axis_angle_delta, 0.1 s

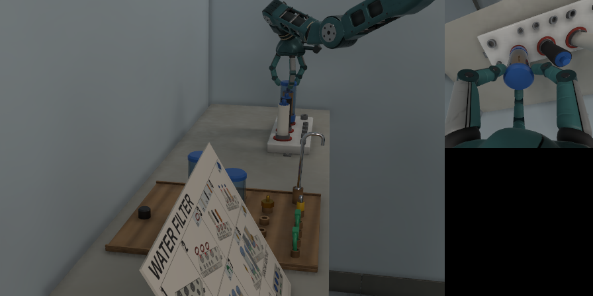R 541 -313 173, 0 0 -100, 53 85 0, 51, tips 0 -34 151, 29 17 152, -29 17 152. Base. Camera -17 1489 554, 38 -87 -31, -91 -41 1

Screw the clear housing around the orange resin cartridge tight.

position: 0.0 0.0 0.1; rotation: -0.01 0.00 -1.00 12.5; gripper: 3.7; thumb: 0.0 0.0 -0.1; index: -0.1 -0.1 0.0; middle: 0.1 -0.1 -0.1
base: 0.0 0.0 0.0
